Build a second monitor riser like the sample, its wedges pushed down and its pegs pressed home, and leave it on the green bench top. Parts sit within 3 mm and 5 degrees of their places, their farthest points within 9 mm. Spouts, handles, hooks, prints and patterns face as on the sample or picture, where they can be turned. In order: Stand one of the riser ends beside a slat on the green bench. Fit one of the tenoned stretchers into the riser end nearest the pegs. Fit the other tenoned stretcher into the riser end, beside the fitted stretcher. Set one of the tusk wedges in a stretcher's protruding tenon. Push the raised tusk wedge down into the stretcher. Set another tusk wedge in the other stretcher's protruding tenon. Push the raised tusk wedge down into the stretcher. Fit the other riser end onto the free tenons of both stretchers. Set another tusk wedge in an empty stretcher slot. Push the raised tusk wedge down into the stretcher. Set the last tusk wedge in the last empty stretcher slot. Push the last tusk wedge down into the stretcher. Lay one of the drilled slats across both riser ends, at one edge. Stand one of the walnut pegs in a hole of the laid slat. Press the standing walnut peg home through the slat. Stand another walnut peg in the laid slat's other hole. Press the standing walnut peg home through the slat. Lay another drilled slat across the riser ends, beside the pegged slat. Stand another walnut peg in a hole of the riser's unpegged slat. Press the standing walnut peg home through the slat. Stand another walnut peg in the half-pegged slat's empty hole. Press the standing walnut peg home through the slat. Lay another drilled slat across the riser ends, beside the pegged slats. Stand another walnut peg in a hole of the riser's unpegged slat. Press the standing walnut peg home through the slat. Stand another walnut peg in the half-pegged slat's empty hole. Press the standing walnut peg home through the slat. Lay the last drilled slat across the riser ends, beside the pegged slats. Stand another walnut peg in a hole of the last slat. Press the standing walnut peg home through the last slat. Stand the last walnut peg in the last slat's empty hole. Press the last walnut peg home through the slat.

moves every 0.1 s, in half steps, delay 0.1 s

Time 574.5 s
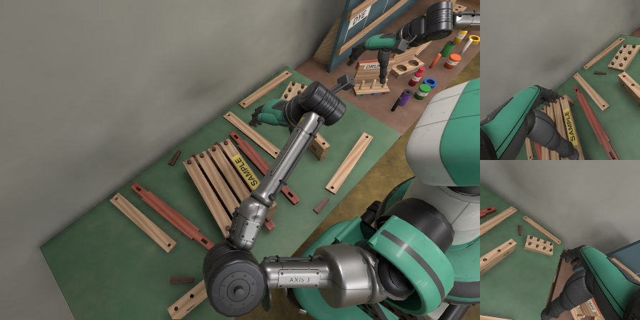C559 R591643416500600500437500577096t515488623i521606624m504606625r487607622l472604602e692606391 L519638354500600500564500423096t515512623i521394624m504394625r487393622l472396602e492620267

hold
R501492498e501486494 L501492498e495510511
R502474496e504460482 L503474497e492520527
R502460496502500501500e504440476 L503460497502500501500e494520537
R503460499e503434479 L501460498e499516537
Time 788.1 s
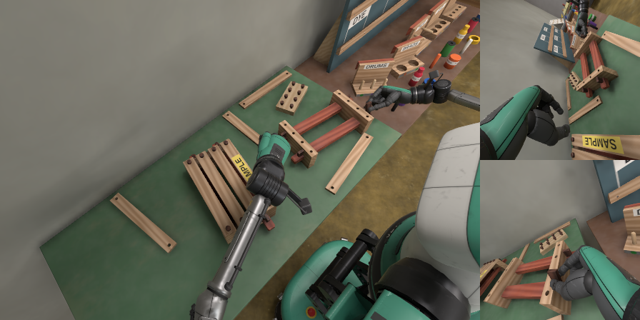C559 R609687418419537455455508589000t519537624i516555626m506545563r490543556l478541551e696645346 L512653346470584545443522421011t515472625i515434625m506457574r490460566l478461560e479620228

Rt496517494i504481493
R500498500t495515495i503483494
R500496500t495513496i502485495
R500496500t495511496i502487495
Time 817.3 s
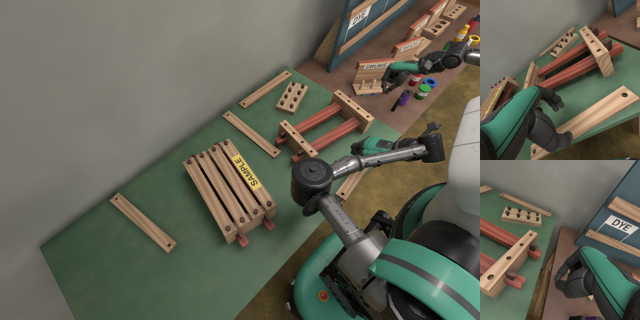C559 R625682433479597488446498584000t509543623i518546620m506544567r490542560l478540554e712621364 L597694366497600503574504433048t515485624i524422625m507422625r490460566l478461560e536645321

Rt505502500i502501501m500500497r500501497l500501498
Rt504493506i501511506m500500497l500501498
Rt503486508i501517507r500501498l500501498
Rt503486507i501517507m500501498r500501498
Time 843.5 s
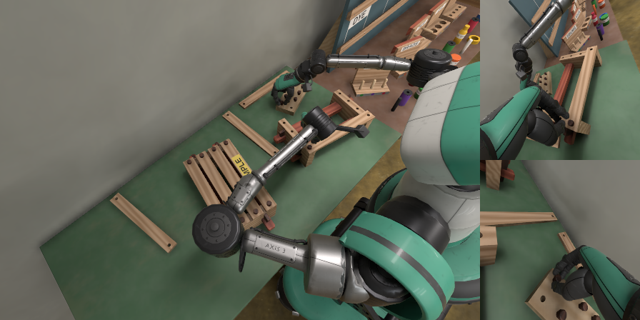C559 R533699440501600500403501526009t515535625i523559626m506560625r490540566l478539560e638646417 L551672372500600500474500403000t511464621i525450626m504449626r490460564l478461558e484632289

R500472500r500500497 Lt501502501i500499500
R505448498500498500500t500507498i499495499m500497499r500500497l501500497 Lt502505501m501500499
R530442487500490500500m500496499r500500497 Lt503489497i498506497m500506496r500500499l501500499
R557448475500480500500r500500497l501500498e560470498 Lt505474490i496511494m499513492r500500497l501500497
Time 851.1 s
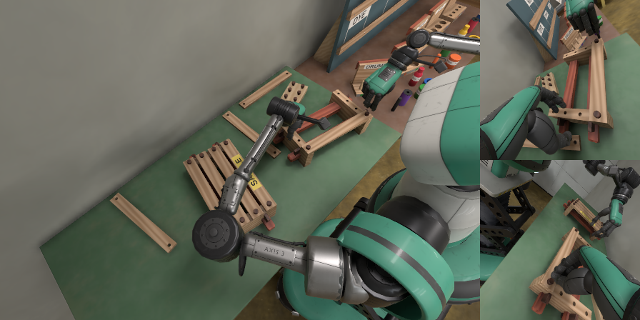C559 R605674408499600501420500439000t515549622i525551625m505549623r490541560l478540554e695623386 L534674384501600500457501410048t514486623i526423627m505422627r490460563l479461558e484636288

Rt503522488m500492495 L422540553504524500500r500500502l500500501e511522529
Rt501518491i495488495m498493496 L423546551504524500500r500500502e517526536
Rt499512494i497488496m498496498r500501497l500501498 L426554548503522499500
Rt499507496i499491497m499499499 L429558547503522499500t500499501i499501500
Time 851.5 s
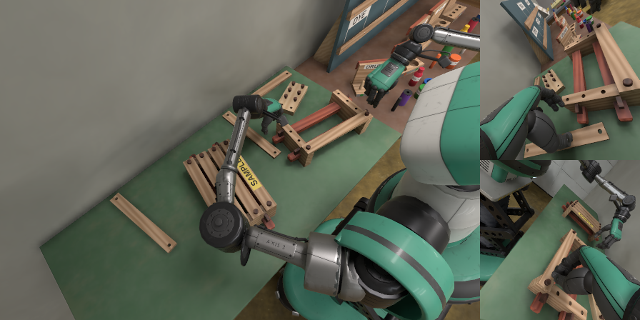C559 R605671408500600501421500439000t517549623i524553626m507548623r490542559l478540554e696623386 L519681395503600502443503418050t515486624i525421626m506421626r490460565l478461560e487641295

Rt499498500i500497499m500503502l500501498 L432560544504520502500m500501500
Rt499497500m500504502 L442550536504516502500m500501499
Ri500499500r500500501l501500501 L457540527502512501500t500499500
Rr500499503l501499502 L476522514502506501500
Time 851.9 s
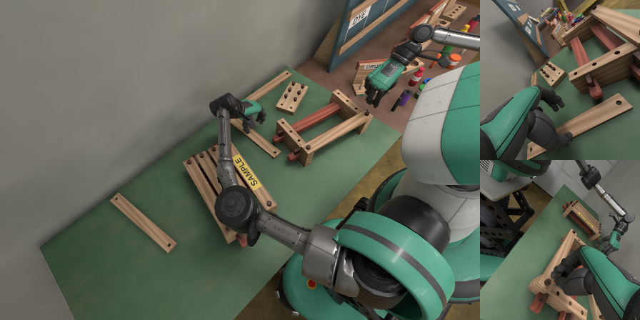C559 R605671409500600501421500439000t516547622i525552626m505550624r490543556l478542551e696623386 L503695405505600503430505429049t515485625i524421626m506421626r490460566l478461560e494647307

Rl501499503
Rr500499502 L498500499
Rt499499499r500500501
Rm499503501r500500501 L500502500
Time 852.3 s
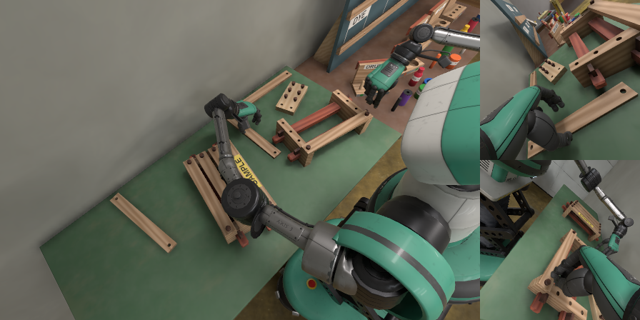C559 R605671408500600501421500439000t516547622i525552626m505550624r490542559l479541554e696623386 L500697407505600503428506431048t515485624i524422626m506422625r490460566l478461560e497647311

Rt499498500m499503502 L500518500
Rt499499500 L499534497499502502500
L501540498
L500538500t500497500i500504499m500502500
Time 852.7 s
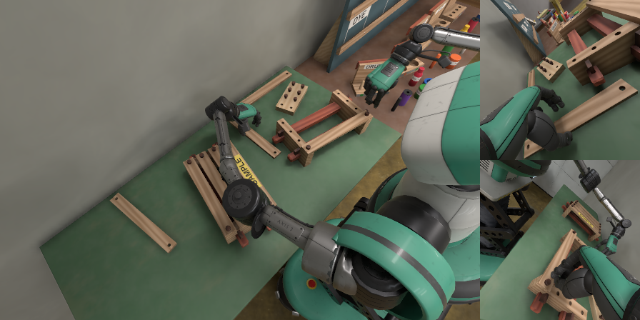C559 R605671409500600500421500439000t515545622i525551626m504552625r490542560l479541554e696623386 L500701407504600503428505431048t515485624i524422626m506422625r490460566l479461560e498649311

Rt501500500 L500526500t500495500i500506499m500504500
L502512501i500506500
Rt501501500 Lt500495500i500504500m500504500
Ri499499499m501500499 L501506498i500505500m500504500
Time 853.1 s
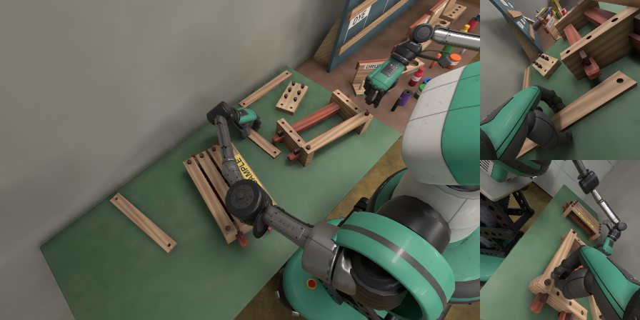C559 R605671408500600501421500439000t515545622i525551626m504553626r490542560l479541554e696623386 L500707407504600503427505432042t515483624i524426625m506425625r490460566l479461560e499651312

Rm501499499 Li500506500m500504501
Lt500495500m500504500
Lt500498500i500499500m500505500
Lt500499500m500505500
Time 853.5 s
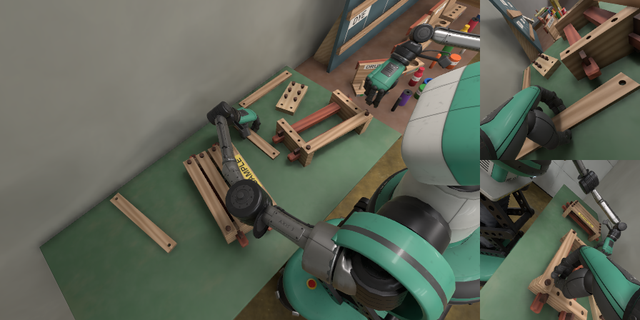C559 R605671408500600501421500439000t515545622i525551626m505553625r490542560l479541554e696623386 L500707407503600503427504432036t515481625i524431626m506430625r490460566l479461560e499651312

Lt500498500i500502500m501500500
Lt501491499i499506499m500502499r500500499l500500499
Ri499498500 Lt501485497i499509498m500505497r500500497l501500497
Lt502481496i499509498m500507497
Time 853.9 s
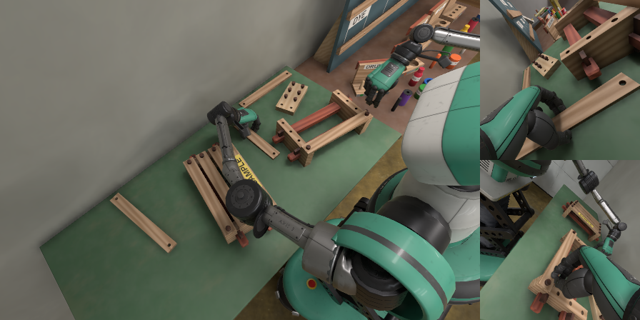C559 R606671408500600501421500439000t515545622i525551626m505553625r490542560l479541554e696623386 L500707407503600503427504432035t515482625i524432626m506431626r490460566l478461559e499651312

Lr500500497l501499497
Rt501501500 L502506501r500500497l501499497
Rm500498499
Lt501487498i499506499m499505499l500500499
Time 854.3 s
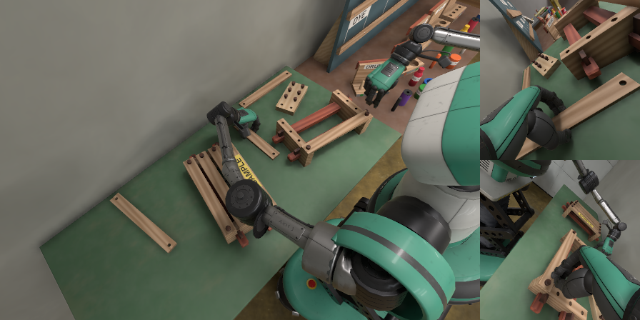C559 R605671408500600501421500439000t515545622i524551626m505552625r490542560l479541554e696623386 L500707407503600503427504431033t515480624i524433626m507432625r490460562l479460556e499651312

L500506500497500503500t500496500i500502500m500502500r500500501l500500501
L500508500492500507500m499500500r500500505l500501505
Lt501491499i499505499m500503499r500500504l500500504
Lt501485497i499508498m500506498r500499499l500499500
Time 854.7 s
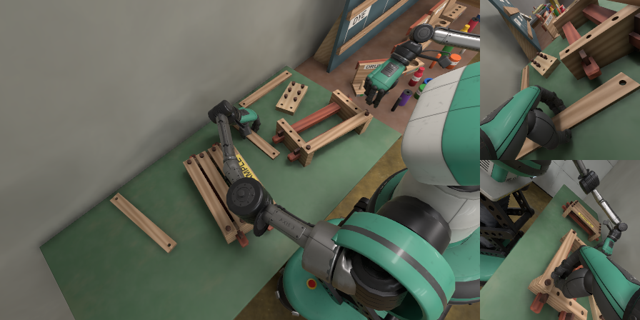C559 R606671408500600501420500439000t515545622i524551626m505552625r490542560l479541554e696623386 L500707407500600500427500432034t515481625i524432626m506431625r490460562l479461556e500650313

Lt501483497i499509498m500507498r500500497l501500497
Lt501483497l501500497
Lr500500497l500500498
Ll500500498
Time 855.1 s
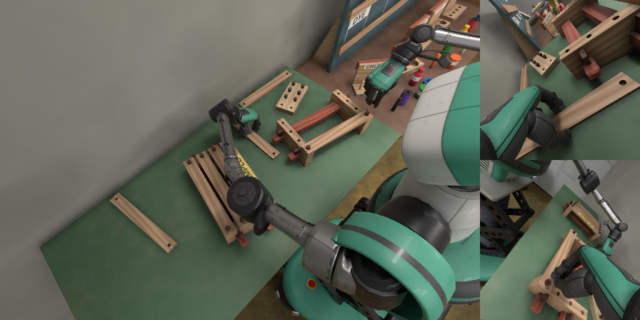C559 R606671408500600501421500439000t515545622i524551626m505552625r490542560l479541554e696623386 L500707407500600500427500432033t515480625i524432626m506432625r490460562l479461556e500650313

hold
Lr500499497l500499498
hold
hold
